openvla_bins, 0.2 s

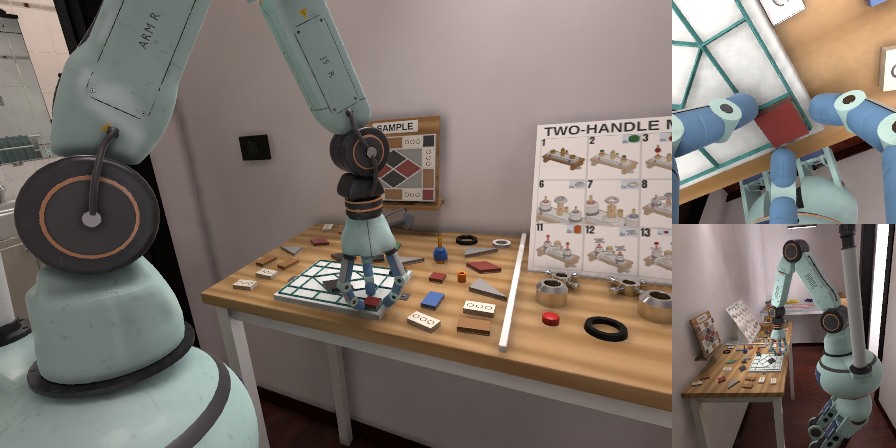R 63 125 637, 12 94 31, 4 30 -95, 38, tips 0 -27 146, 23 13 147, -24 13 147. Base. Camera 348, -11 -95 -30

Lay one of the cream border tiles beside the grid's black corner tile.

136 115 122 125 112 121 70 128 127 128 129 129 128 128 129 128 128 128 128
